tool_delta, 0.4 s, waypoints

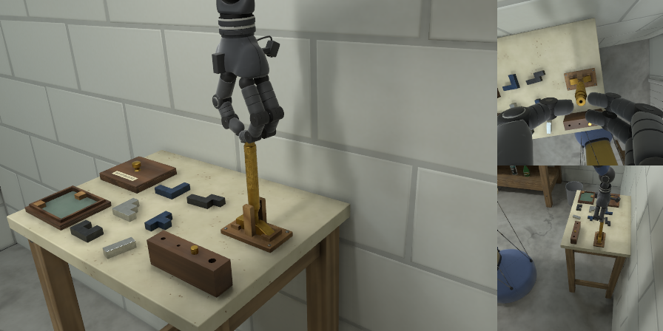R -26 302 824, 0 100 1, 59 0 -81, 19, tips 0 -22 159, 15 21 161, -15 19 160. Camera 509, -3 40 92, 100 7 0

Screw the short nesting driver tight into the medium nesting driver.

R501506500500499407499t500500500i500500500m500500500
